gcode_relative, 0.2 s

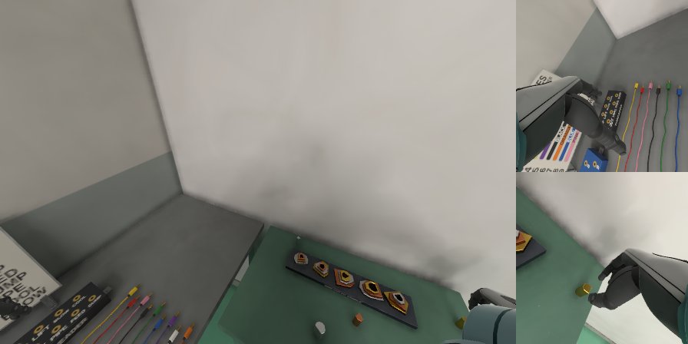R 41 -712 76, 0 0 -100, 64 -77 0, 19, tips 15 23 124, 16 70 125, 6 43 75. L 408 341 257, 0 0 -100, -100 0 0, 96, tips 15 12 123, 21 -106 124, 4 -106 125. Base. Head -25 30. Camera 108 -38 690, 79 -36 -50, -42 -91 0

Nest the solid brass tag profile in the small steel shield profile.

T1 G91 G1 X-1.1 Y-1.1 Z-1.5
